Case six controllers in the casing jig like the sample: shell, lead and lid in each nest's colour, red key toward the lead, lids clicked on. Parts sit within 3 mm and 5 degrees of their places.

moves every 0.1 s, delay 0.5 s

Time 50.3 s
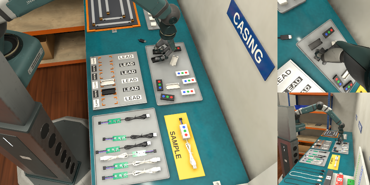C556 R519703437442579484577561522000t550560609i520542563m505545618e461589418

hold
hold
hold
hold
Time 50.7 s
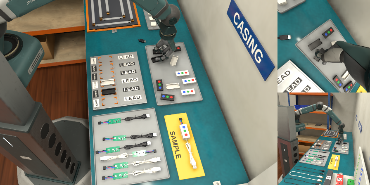C556 R519703437442580484577560521000t550560610i520542563m505546618e460589418

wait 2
R498503500t501497501
R496506499
R496510499
R498512499t500498501
R500511500
R500508500
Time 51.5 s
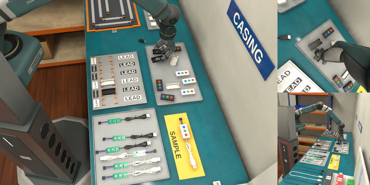C556 R519703437442580484577560521000t553560609i520542563m505546618e460589418

R500504500
Rt500499500
Rm500502501
Rm500502501
